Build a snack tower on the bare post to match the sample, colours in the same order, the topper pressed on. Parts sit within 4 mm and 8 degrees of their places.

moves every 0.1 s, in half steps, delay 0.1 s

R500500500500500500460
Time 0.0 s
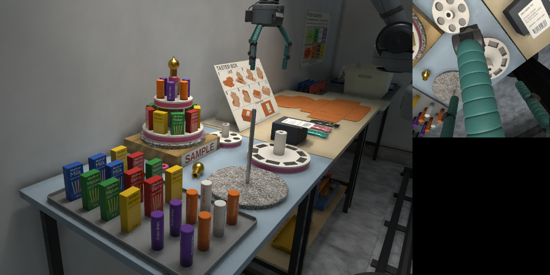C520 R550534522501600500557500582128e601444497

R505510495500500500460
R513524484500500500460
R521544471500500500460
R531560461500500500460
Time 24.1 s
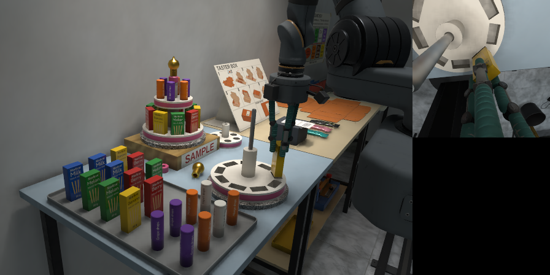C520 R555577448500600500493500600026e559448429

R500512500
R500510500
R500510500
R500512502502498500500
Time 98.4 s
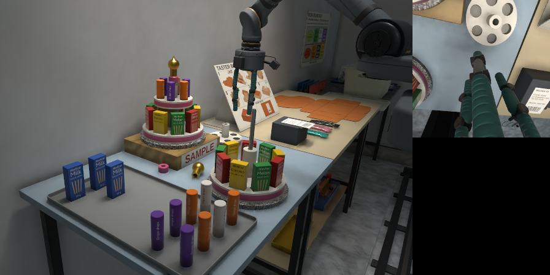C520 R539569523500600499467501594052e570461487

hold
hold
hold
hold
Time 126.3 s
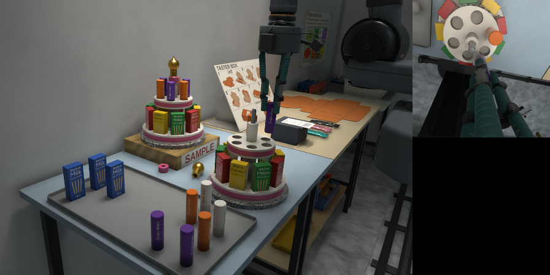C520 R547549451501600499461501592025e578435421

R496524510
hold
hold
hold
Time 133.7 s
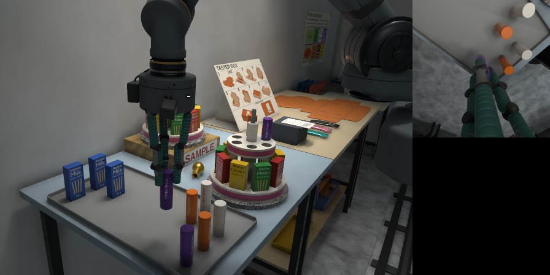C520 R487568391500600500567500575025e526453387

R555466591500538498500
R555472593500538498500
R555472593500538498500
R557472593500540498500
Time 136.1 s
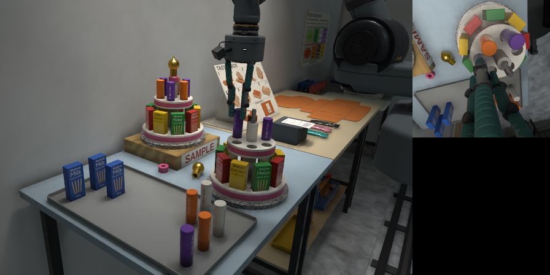C520 R526555456501600500599499489025e556441424

R498510500500500500500
R500510500
R500510500
R500512500
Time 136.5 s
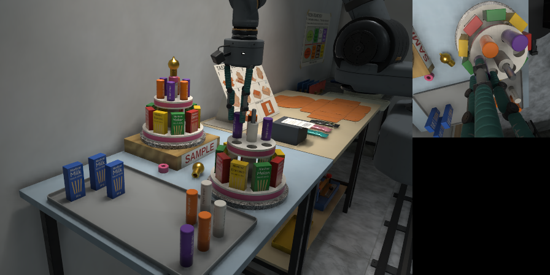C520 R526558456501600500599499489025e555442426

R500512500500500500510
R500508500500500500507
hold
hold
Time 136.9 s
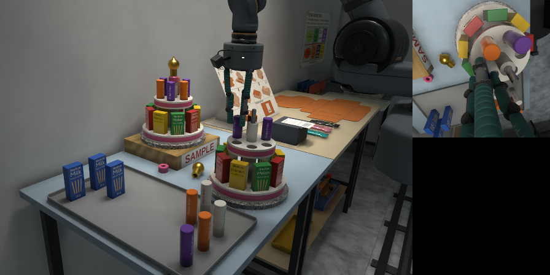C520 R526560456501600500599499490031e553443427

hold
hold
R500480500
R499456496500498500510
R489442480500490500500
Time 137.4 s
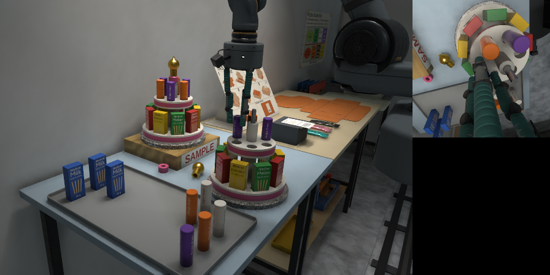C520 R526558456501600500599499489032e554442426

R478446462500480500500
R469478446500472500500
R465516435500468500500
R461538430498466500500
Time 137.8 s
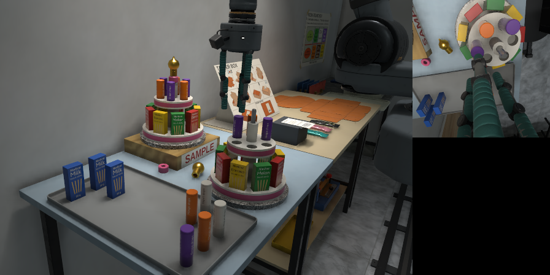C520 R522548449501600500600499503042e557439418

R461544430498466500500
R461544430500466500500
R461544432500466500500
R463544431500466502500
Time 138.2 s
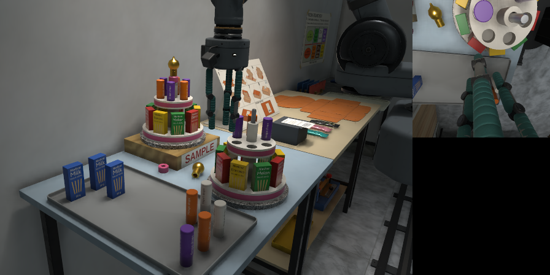C520 R514557433502600500596498528042e548441412

R463546433500466502500
R463544433500464502500
R461544432498464502500
R463546433498468502500
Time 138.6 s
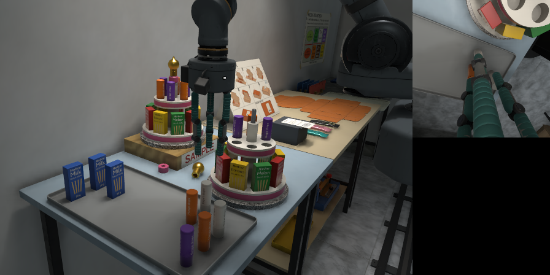C520 R505568419502600500585498553042e537446406

R466546437500470502500
R477542457500478502500
R489534480500490502500
R497520495
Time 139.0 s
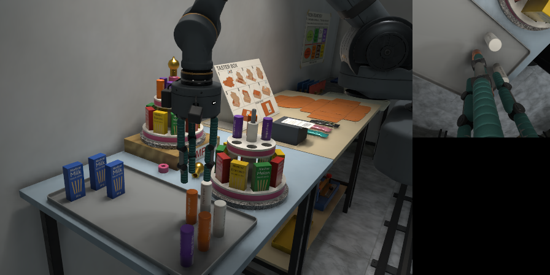C520 R498578406501600500571499570042e527453399

hold
hold
hold
R500520500
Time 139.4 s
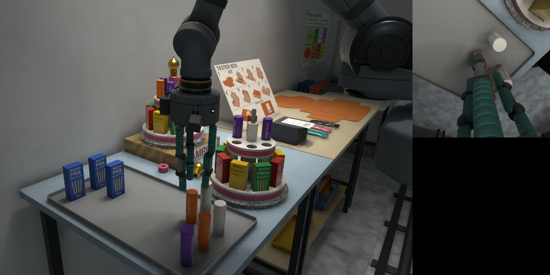C520 R498580405501600500571499571042e525455399

R498540500
R498546500
R500538500
R502522500
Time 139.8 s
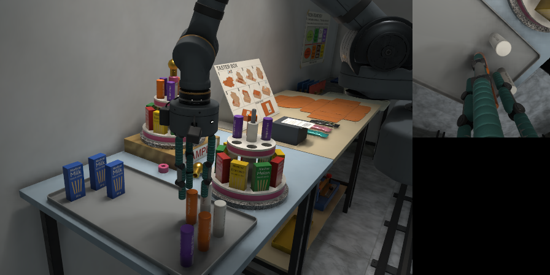C520 R497587405501600500571499571042e521459400

hold
hold
R500500500500500500480
hold
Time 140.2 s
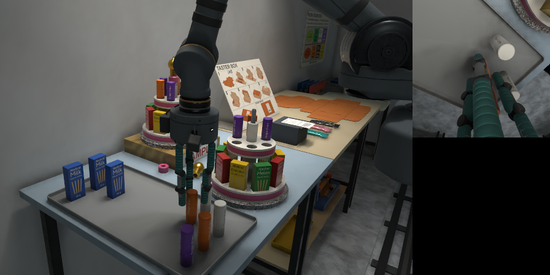C520 R498590405501600500571500571042e520461400

hold
hold
hold
hold
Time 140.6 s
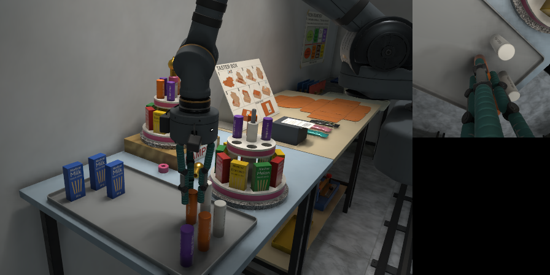C520 R498590405501600500571499571025e519462400

hold
R500500500500500500496
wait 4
R500478500
R500452500
R504426503
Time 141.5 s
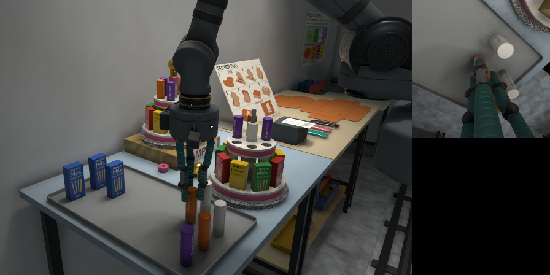C520 R497587405500600500571500571025e521460400

R511412506
R522408516500498498500
R536412529500496498500
R550426541498494498500e575456511
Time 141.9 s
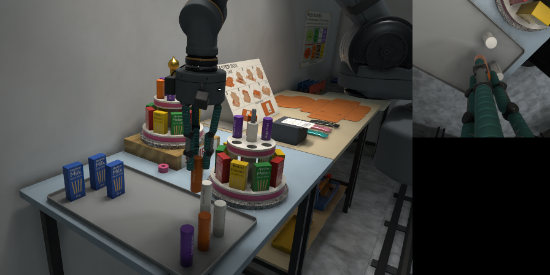C520 R501568408500600501570500572025e533448399

R562442551498494498500e572464517
R571458557500494498500
R577470562502494498500
R580474565500494498500
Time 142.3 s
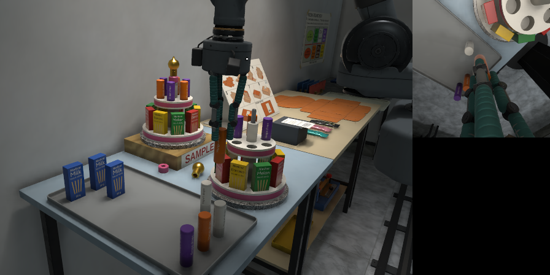C520 R515556419499600500566500575024e550439403

R578476564501492496500
R578476564501492496500
R578478564500492498500
R577484562500494498500
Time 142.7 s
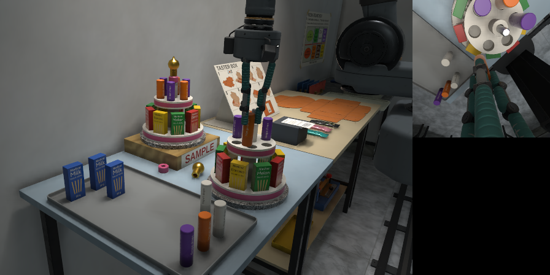C520 R532550432500600500562500579024e565435408

R571492557500494498500
R546512538
R519528518
R505524505
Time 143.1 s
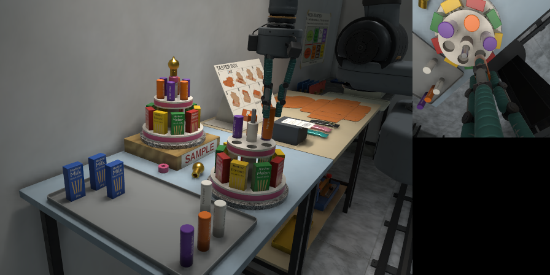C520 R545551442500600500559500581024e574434413

R500508500
hold
hold
hold
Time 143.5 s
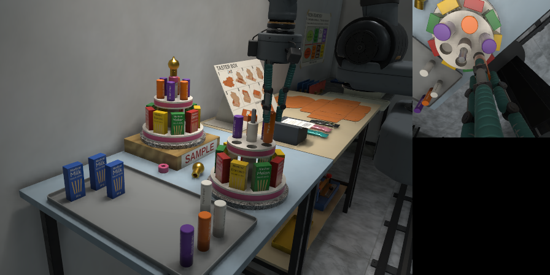C520 R545552442500600500559500581025e572435415

R498506502
R500510500
R500512500
R500510500502500500500
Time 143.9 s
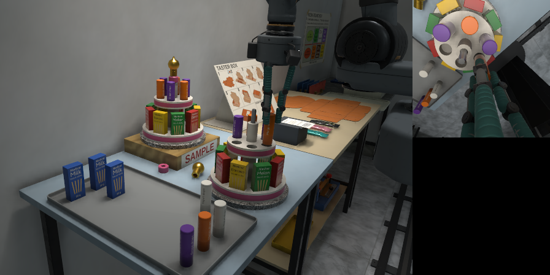C520 R545554442501600500559500581025e571435415

R500510500
R500510500
R500512500
R498512500
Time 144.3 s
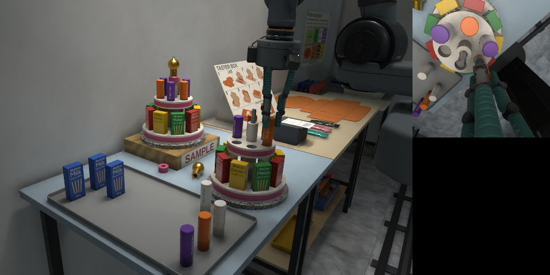C520 R545556443500600501559499581025e570435417

R498510500
R500510500
R502512500500500500510e484504501
R500508502500500500507e484504497
